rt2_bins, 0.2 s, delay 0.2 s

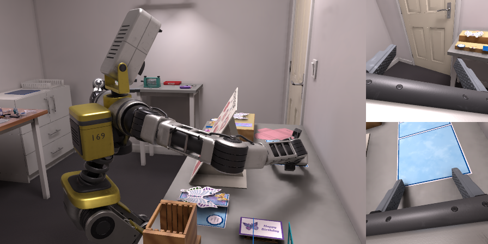R 553 -367 15, 59 58 -56, 70 -71 0, 90. L 349 537 220, 96 -26 -7, -27 -90 -34, 110. Base. Camera -339 -1056 488, 51 81 -28, 84 -54 -2

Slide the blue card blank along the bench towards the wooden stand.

0 137 136 127 128 128 128 46 128 128 128 128 128 128 0 128 128 128
